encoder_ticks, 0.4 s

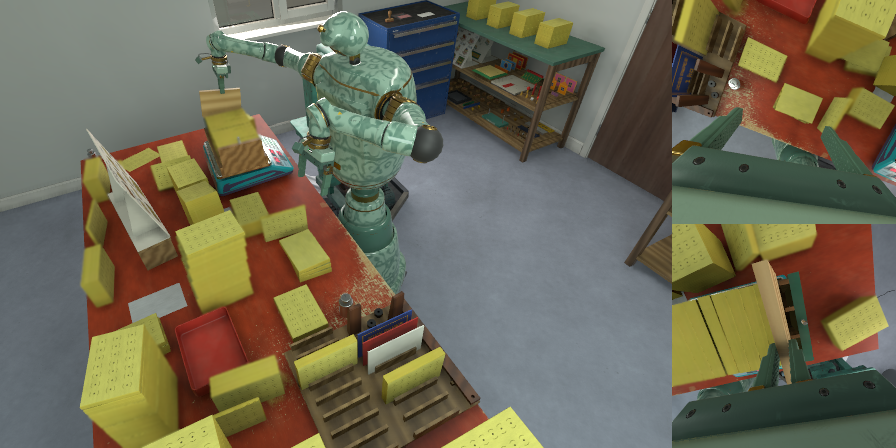R joints 136 104 -110 89 125 -128 42, 303 -661 356, 14 -4 -99, -21 -98 1, 14. L joints 122 60 -99 126 131 -106 100, 407 246 412, 24 0 -97, 1 -100 0, 110. Torso joints 386. Base. Camera 911 1103 1156, -41 -61 -68, -81 59 -4
3601,3232,800,3055,3471,592,2528,14,3441,2727,917,3484,3533,836,3190,110,386,0,0,2048

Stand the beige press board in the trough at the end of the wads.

3638,3271,688,3067,3372,718,2450,0,3437,2728,917,3484,3529,839,3189,110,388,0,0,2048
